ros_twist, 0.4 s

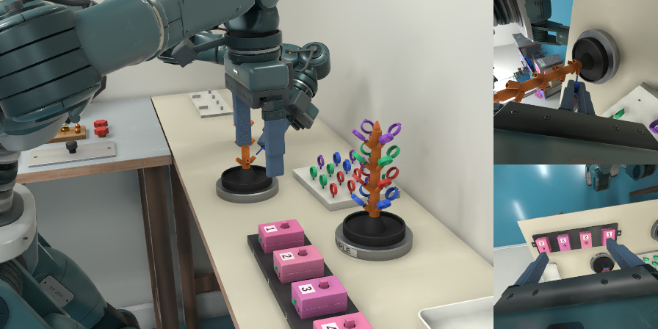R 315 -362 227, 0 0 -100, 0 100 0, 110. L 457 8 94, -68 -42 -60, 68 -5 -73, 8. Base. Camera 73 -1092 515, 27 89 -37, 95 -31 -5

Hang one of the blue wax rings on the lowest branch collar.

right_twist: {linear: {x: 0.000, y: 0.000, z: 0.000}, angular: {x: 0.00, y: 0.00, z: 0.00}}
right_gripper: {position: 0.110}
left_twist: {linear: {x: -0.015, y: 0.002, z: -0.017}, angular: {x: 0.01, y: 0.02, z: 0.00}}
left_gripper: {position: 0.005}
cmd_vel: {linear: {x: 0.000, y: 0.000}, angular: {z: 0.000}}
